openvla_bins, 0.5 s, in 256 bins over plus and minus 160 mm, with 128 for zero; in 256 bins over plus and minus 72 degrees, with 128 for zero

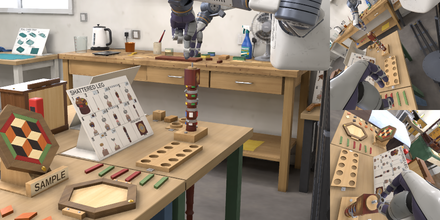R 122 -247 2007, 1 97 24, -83 13 -53, 4, tips 15 33 124, 16 59 125, 7 45 63, -10 43 56, -22 42 51. L 70 -166 1357, -1 97 23, -17 22 -96, 31, tips 13 -24 124, 21 -74 125, 4 -67 125, -10 -42 57, -22 -41 51. Base. Camera 587, 0 -97 -23

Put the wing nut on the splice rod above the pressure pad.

126 142 129 128 128 128 0 128 128 128 128 128 128 128 128 128 128 128 128 128 128 128 128 128 128 128 128 128 83 128 128 128 128 128 128 128 128 128 128 128 128 128 128 128 128 128 128
